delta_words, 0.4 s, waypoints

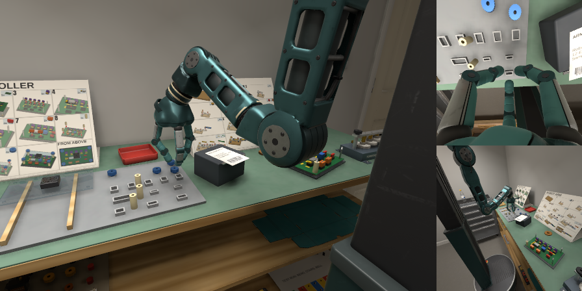R -102 260 576, 1 100 1, 99 -1 -15, 23, tips 0 -20 153, 17 10 152, -17 10 152. Base. Camera 365, 1 36 93, 100 -3 0

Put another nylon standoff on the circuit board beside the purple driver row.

R left 90 near 43 tipnear 1 ccw 24 tipleft 1 close 1i500500500m500500500 B500500500
